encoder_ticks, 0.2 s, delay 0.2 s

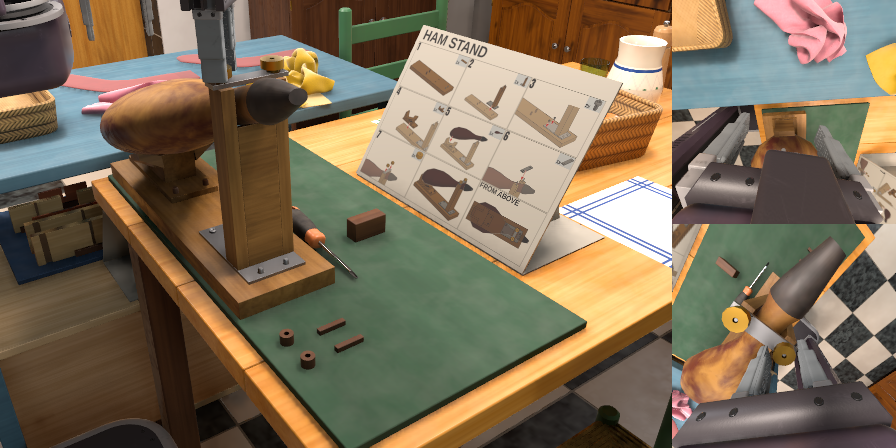R joints 4 -1 31 131 0 18 -145, 287 -204 1084, 0 0 -100, -62 -78 0, 38. L joints 28 20 33 113 0 14 48, 325 332 1017, 0 0 -100, 97 -24 0, 94. Torso joints 854. Base. Camera -22 -930 1310, 47 73 -50, 84 -55 -1
2092,2042,2404,3539,2047,2257,394,38,2371,2270,2428,3332,2044,2212,2591,94,854,0,0,2048

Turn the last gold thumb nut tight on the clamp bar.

2088,2041,2403,3540,2038,2259,178,3,2371,2270,2427,3332,2044,2212,2591,94,854,0,0,2048
